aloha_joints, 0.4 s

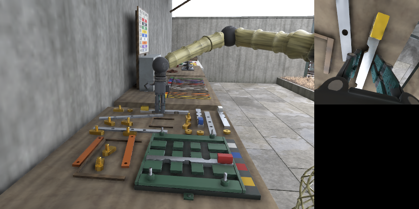R joints 111 66 53 94 98 71 37, 734 -526 27, 0 1 -100, -21 -98 -1, 39. Torso joints 648. Base. Camera 907 664 373, -13 -96 -26, -99 13 1
[1.930, 1.145, 0.919, 1.644, 1.702, 1.236, 0.642, 0.35, 0.648, 0.000, 0.000, 0.000]

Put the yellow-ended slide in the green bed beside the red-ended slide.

[1.932, 1.145, 0.916, 1.647, 1.696, 1.240, 0.638, 0.00, 0.648, 0.000, 0.000, 0.000]
